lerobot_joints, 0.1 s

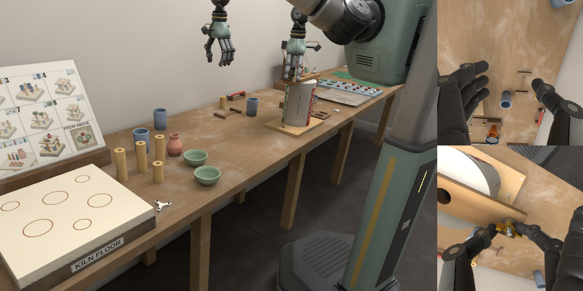R joints 117 -3 -101 107 -69 22 67, 376 100 255, 0 1 -100, -71 71 1, 24, tips 0 -27 144, 23 93 137, 0 15 145, -23 95 135. L joints 133 46 -134 95 -77 27 -35, 543 361 302, -1 1 -100, 97 24 -1, 64, tips 0 42 146, 23 -39 147, 0 -40 147, -23 -39 147. Torso joints 756. Base. Camera -524 1062 536, 74 -51 -44, -54 -84 5
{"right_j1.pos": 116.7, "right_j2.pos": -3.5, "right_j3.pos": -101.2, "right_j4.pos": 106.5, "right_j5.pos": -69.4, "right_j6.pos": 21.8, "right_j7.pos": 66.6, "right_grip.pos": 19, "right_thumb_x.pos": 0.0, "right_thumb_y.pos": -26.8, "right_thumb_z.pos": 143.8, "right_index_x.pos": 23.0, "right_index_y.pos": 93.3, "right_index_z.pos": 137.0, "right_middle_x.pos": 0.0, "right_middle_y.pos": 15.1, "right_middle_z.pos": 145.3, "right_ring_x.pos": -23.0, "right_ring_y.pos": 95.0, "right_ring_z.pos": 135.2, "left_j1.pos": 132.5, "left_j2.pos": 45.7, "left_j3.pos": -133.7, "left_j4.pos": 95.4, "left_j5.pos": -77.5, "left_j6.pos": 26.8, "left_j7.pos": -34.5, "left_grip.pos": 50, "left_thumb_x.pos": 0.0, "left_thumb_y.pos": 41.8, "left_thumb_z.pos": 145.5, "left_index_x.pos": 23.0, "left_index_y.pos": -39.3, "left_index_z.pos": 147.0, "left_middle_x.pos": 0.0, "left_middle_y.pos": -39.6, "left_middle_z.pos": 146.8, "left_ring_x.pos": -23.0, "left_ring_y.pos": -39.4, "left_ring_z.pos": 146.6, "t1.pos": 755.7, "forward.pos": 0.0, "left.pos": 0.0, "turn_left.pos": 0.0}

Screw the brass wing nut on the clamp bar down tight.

{"right_j1.pos": 116.7, "right_j2.pos": -3.5, "right_j3.pos": -101.2, "right_j4.pos": 106.6, "right_j5.pos": -69.4, "right_j6.pos": 21.7, "right_j7.pos": 66.7, "right_grip.pos": 5, "right_thumb_x.pos": 0.0, "right_thumb_y.pos": -21.2, "right_thumb_z.pos": 143.5, "right_index_x.pos": 23.0, "right_index_y.pos": 92.3, "right_index_z.pos": 137.0, "right_middle_x.pos": 0.0, "right_middle_y.pos": 9.1, "right_middle_z.pos": 143.3, "right_ring_x.pos": -23.0, "right_ring_y.pos": 88.0, "right_ring_z.pos": 139.2, "left_j1.pos": 132.5, "left_j2.pos": 45.7, "left_j3.pos": -133.7, "left_j4.pos": 95.4, "left_j5.pos": -77.5, "left_j6.pos": 26.8, "left_j7.pos": -34.5, "left_grip.pos": 51, "left_thumb_x.pos": 0.0, "left_thumb_y.pos": 42.0, "left_thumb_z.pos": 145.3, "left_index_x.pos": 23.0, "left_index_y.pos": -40.2, "left_index_z.pos": 147.0, "left_middle_x.pos": 0.0, "left_middle_y.pos": -40.0, "left_middle_z.pos": 146.9, "left_ring_x.pos": -23.0, "left_ring_y.pos": -39.8, "left_ring_z.pos": 146.6, "t1.pos": 755.7, "forward.pos": 0.0, "left.pos": 0.0, "turn_left.pos": 0.0}
